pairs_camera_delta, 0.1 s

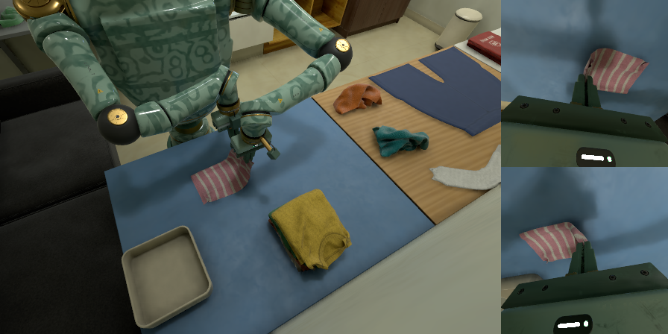R -52 -89 829, 9 70 71, 87 -41 28, 2. L -8 -27 790, -10 49 87, -87 38 -32, 2. Base. Camera 746, 2 -56 -83

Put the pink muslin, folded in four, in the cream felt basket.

R: position x=-16 y=+4 z=-9 rotation rx=+1.5 ry=+1.9 rz=-1.9 grip=+1 | L: position x=-16 y=+4 z=-10 rotation rx=+1.7 ry=+2.8 rz=-1.3 grip=+1
